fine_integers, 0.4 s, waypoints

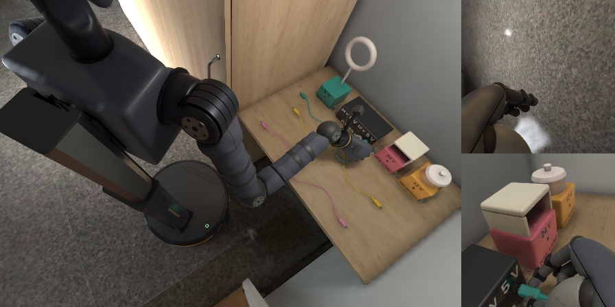R 401 -659 886, 66 -26 -71, -37 -93 0, 2, tips 16 35 124, 19 59 126, 7 45 62, -10 43 56, -22 42 51. L 118 276 640, -63 11 -77, -56 -76 35, 96, tips 15 12 123, 21 -106 124, 4 -106 125, -13 -107 122, -28 -104 102. Base. Camera -152 -387 1648, 36 18 -92, 44 -90 0
40118,-65940,88620,27285,-5162,11279,186,1618,3502,12388,1947,5856,12555,651,4519,6247,-1029,4339,5603,-2192,4179,5109,11797,27610,63984,26414,-10324,-9940,9600,1508,1197,12309,2110,-10566,12424,396,-10620,12530,-1255,-10691,12154,-2815,-10437,10222,0,0,0

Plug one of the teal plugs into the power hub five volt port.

40796,-66047,88519,27201,-5352,11246,0,2099,5717,11478,2011,3683,11615,644,4470,6342,-1044,4347,5504,-2121,4090,5178,11833,27591,63954,26407,-10321,-9952,9600,1506,1196,12310,2112,-10563,12425,395,-10616,12531,-1257,-10692,12153,-2816,-10435,10223,36,0,16
